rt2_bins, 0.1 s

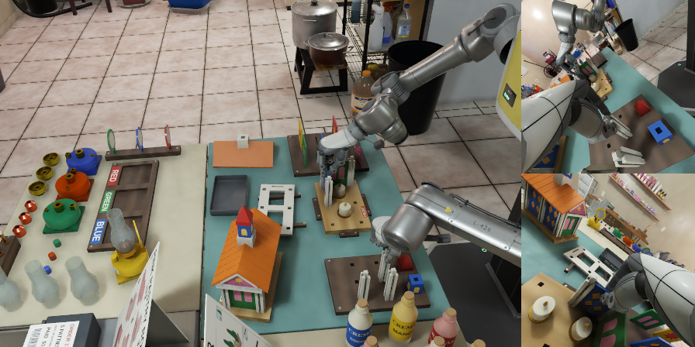R 621 -47 109, 14 0 -99, 99 -2 14, 0, tips 17 44 134, 18 57 135, 7 48 68, -11 47 60. L 531 285 114, 0 0 -100, 0 100 0, 4, tips 16 -37 134, 17 -66 135, 7 -49 68, -11 -47 60. Base. Camera 843 1014 1008, -2 -77 -64, -100 6 -5

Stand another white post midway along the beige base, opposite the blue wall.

0 128 128 128 128 128 128 255 128 118 131 126 139 132 128 128 128 128 128 128 128 127 133 128 128 128 255 128 128 128 128 128 128 128 128 128 128 128 128 128 128 128
